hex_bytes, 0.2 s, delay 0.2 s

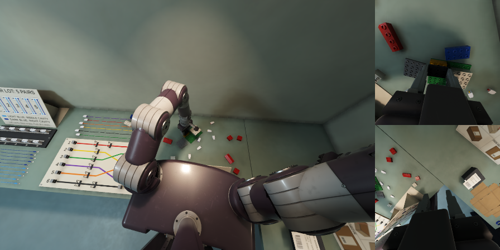R 467 523 91, 1 100 0, 75 -1 -66, 42. L -16 869 449, 0 100 0, 72 0 69, 47. Base. Head 12 60. Camera 926, 0 87 50, 100 0 0

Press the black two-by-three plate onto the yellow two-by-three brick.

8008008008008008008CA8008008008008008009B0800800800800800
